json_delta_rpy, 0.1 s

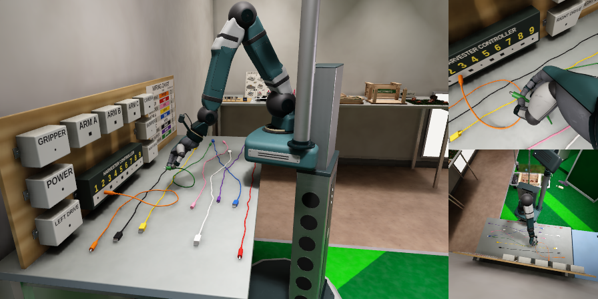R 364 319 86, -5 76 -65, 79 -36 -50, 1, tips 18 33 107, 19 54 110, 6 44 66. Base. Camera -251 1150 491, 41 -86 -31, -90 -43 -1

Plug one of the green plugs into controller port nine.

{"arm": {"position": {"x": 7.2, "y": -8.6, "z": 0.2}, "rotation": {"roll": 1.1, "pitch": 1.5, "yaw": -3.6}, "grip": 0.00}}
